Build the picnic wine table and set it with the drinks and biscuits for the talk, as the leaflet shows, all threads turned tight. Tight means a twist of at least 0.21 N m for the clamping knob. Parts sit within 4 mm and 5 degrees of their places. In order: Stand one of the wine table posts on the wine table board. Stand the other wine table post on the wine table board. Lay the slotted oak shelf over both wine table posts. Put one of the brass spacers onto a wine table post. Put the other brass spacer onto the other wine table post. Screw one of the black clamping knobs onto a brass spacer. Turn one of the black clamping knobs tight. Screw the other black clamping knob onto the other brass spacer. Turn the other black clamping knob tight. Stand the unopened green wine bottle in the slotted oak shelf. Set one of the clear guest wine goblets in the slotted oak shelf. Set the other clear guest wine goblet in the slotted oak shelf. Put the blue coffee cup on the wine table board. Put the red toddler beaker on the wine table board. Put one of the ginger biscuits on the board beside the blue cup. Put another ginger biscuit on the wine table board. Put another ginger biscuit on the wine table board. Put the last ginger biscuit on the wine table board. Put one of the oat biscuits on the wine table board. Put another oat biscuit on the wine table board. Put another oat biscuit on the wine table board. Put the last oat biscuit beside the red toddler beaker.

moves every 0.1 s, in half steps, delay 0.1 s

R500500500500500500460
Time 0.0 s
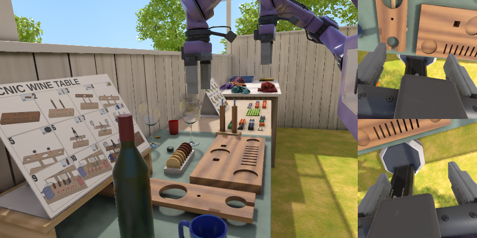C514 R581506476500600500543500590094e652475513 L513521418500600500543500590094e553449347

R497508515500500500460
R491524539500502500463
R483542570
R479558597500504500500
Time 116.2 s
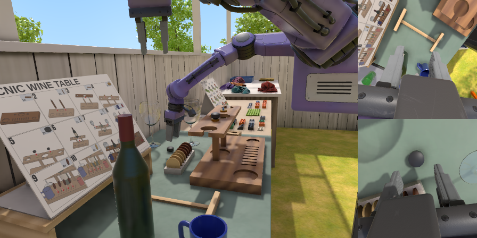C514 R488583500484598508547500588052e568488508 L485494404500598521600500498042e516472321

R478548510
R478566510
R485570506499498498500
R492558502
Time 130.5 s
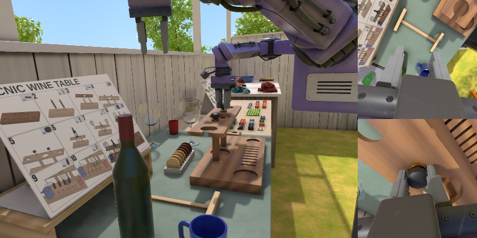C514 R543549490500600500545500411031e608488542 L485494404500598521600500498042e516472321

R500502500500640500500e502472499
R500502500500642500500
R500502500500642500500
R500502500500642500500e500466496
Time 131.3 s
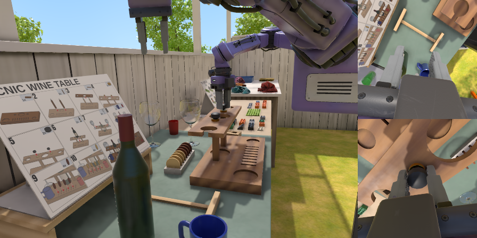C514 R543549490500600500412500452031e608478541 L485494403500598521600500498042e516472321

R500502500500642500500
R498502501500642500500e497466490
R498502501500642500500
R500502500500642500500e494464485
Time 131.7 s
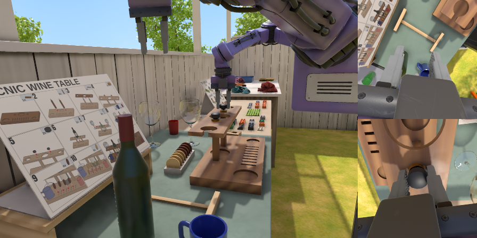C514 R543549490500600500409500542031e607471538 L485494403500598521600500498042e516472321

R500502500500642500500
R500502500500642500500e496462484
R500502500500642500500
R500502500500642500500e495458478
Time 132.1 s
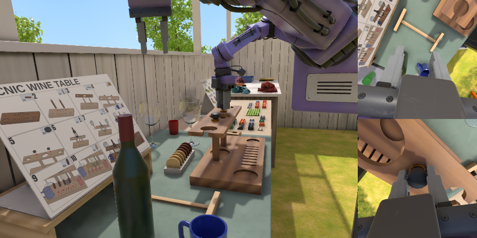C514 R543549490500600500469500595031e606464535 L485494404500598521600500498042e516472321

R500502500500642500500
R500502500500642500500e494456472
R500502500500642500500
R500502500500642500500e491454466
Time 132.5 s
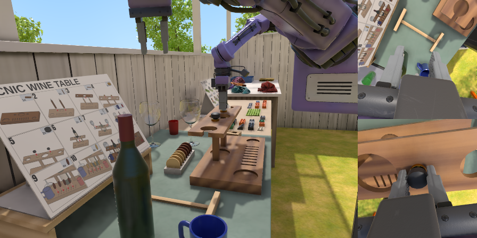C514 R543549490500600501549499587031e605456530 L485494403500598521600500498042e516473321

R500502500500642500500
R500502500500642500500e491452457
R500502500500642500500
R500502500500642500500e490450447
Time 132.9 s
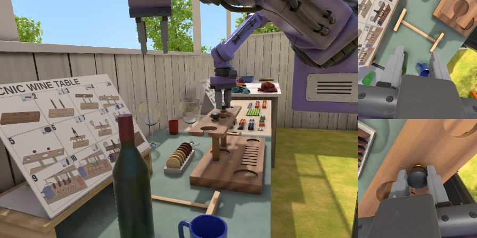C514 R543549490500600501597500524031e603447523 L485494404500598521600500498042e516473321

R502502499500642500500e484442427
R502504499500634500500e478432403
R500502500500596500500e481446413
R500502500500552500500
